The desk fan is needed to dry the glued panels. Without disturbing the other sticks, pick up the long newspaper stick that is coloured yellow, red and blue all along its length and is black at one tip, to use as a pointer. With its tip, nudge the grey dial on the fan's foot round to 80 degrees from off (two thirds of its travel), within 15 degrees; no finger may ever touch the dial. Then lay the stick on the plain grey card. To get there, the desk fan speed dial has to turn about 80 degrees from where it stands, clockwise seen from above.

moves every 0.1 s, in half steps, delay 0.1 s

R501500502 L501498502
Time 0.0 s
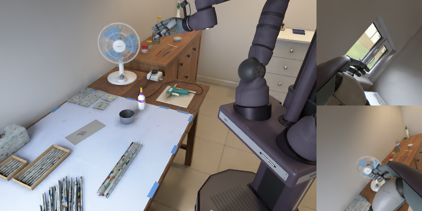C534 R497572509412547499498497600114t515476637i521609641m504609641r487610636l472611618e629525511 L554592292417509555556522580114t515524637i521391641m504391641r487390636l472389618e644532336

Lm500502500
Li498500500m500520499r500512501l500503502
Li496500500m500553482r501549491l498528508
Li495500500m502565459r502571464l501567494
Li496500500m503549444r504560438l505576460
Lr503529451l507546439
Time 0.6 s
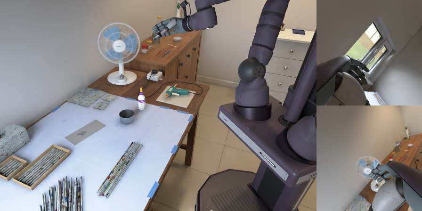C534 R497572509412547499498497600114t515476637i521609641m504609641r487610636l472611618e629525511 L554592292417509555556522580087t515525637i516391641m505453611r489453614l471441621e644532336

L500498500r501506472l504512454
Lm500501494r500500490l502498483
Lt500499500i500501500l501499494
L493504511496502499500t500489502i500512500m500500499
L481512526491506496500t500487502i500512500l500499497
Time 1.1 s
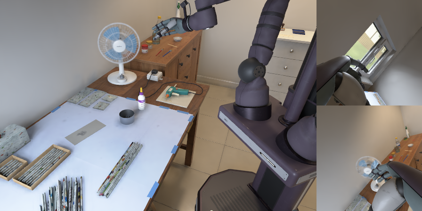C534 R497572509412547499498497600114t515476637i521609641m504609641r487610636l472611618e629525511 L554592292417509555556522580081t515524637i515391641m507465580r491468571l478469564e644532336

L464522545485510494500t500485502i500512500
L452530562480514491500i500512500
L440536576476516490500i500512499
L433540586470518486500i500512494
L428544591468520486500t500496498i500512487
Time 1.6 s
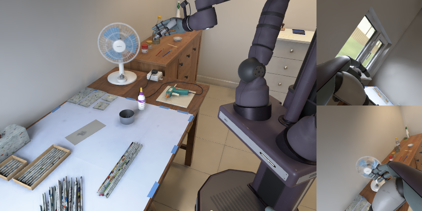C534 R497572509412547499498497600114t515476637i521609641m504609641r487610636l472611618e629525511 L545599303423521560564529572052t515506641i515413640m507465580r491468570l478468563e641532336

L427546595467520485500t500492496i500512484
L424546597468520486500t500489491i500511489
L424546597468520486500t500489485i500511495
L424546599468520486500t500490486i500503499
L426546597467520485500t499488490i500505499
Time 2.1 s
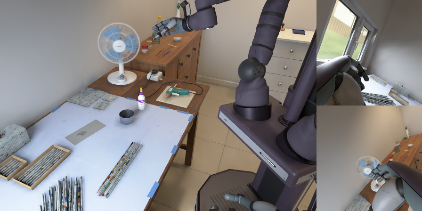C534 R497572509412547499498497600114t515476637i521609641m504609641r487610636l472611618e629525511 L530610324436543563577536553029t516493628i515433623m507465580r491468570l478468563e634533335

L426546599467520485500t499490496
L426546599467520485500t500495499i500503500
L424546599468520486500t500497500
L424546599468520488500t501498500
L426548599466520487500t500502500i500501500
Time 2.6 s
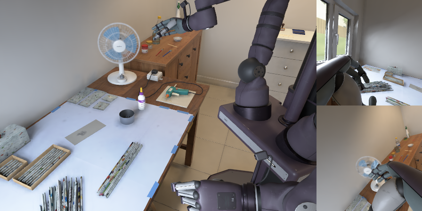C534 R497572509412547499498497600114t515476637i521609641m504609641r487610636l472611618e629525511 L514622345451564559587537532017t515482622i515435623m507465580r491468570l478468563e623536335

L425548601466520487500t500498499i501505498m500500498r500499498l500500499
L425546601467520485500t500499500i500499500m500501500r501500500l499500500
L425546601468520486500i500499500m500500501l500500501
L425546601468520486500m500500501r500500501l500500501
R502498500 L425548601467520485500
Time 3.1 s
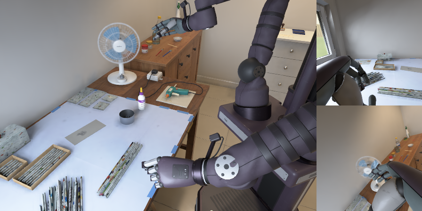C534 R497572509412547499498497600114t515476637i521609641m504609641r487610636l472611618e629525511 L498634365467581548594533509015t515480622i516436622m507465580r492468570l478468563e605540339

L425548601466520487500
L425546601466520487500
L425548601466520487500
L425548603466520487500
L425550603466518487500
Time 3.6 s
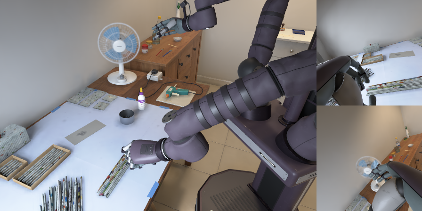C534 R497572509412547499498497600114t515476637i521609641m504609641r487610636l472611618e629525511 L482646386483593531597522487015t515480622i516436622m507465580r491468570l478468563e582543363

L425548601466518487500
L427550601468518488500
L428554600470518488500
R502498499 L434564593474516489500
L438572585477514492500
